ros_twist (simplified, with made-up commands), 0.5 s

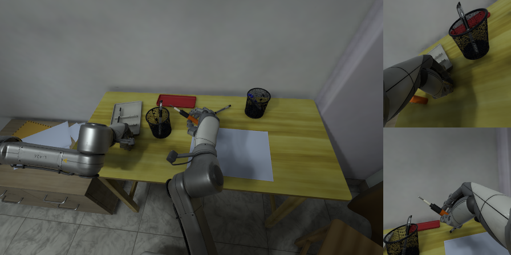R 608 -110 157, 70 50 -51, 71 -43 56, 9, tips 16 33 135, 25 59 135, 5 59 134, -12 69 132. L 560 141 17, 0 0 -100, -97 -26 0, 3, tips 17 -40 134, 26 -59 134, 5 -59 134, -11 -46 60. Base. Camera 199 -199 627, 61 14 -78, 16 -99 -6

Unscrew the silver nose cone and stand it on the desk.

right_twist: {linear: {x: 0.000, y: 0.000, z: 0.000}, angular: {x: 0.00, y: 0.00, z: 0.00}}
right_gripper: {position: 0.000}
right_thumb: {thumb_x: 0.000, thumb_y: 0.000, thumb_z: 0.000}
right_index: {index_x: 0.000, index_y: 0.000, index_z: 0.000}
right_middle: {middle_x: 0.000, middle_y: 0.000, middle_z: 0.000}
right_ring: {ring_x: 0.000, ring_y: 0.000, ring_z: 0.000}
left_twist: {linear: {x: 0.000, y: 0.000, z: 0.000}, angular: {x: 0.00, y: 0.00, z: 0.00}}
left_gripper: {position: 0.008}
left_thumb: {thumb_x: 0.003, thumb_y: 0.024, thumb_z: 0.007}
left_index: {index_x: 0.002, index_y: -0.012, index_z: 0.002}
left_middle: {middle_x: 0.000, middle_y: -0.018, middle_z: 0.007}
left_ring: {ring_x: 0.000, ring_y: 0.000, ring_z: 0.000}
cmd_vel: {linear: {x: 0.000, y: 0.000}, angular: {z: 0.000}}
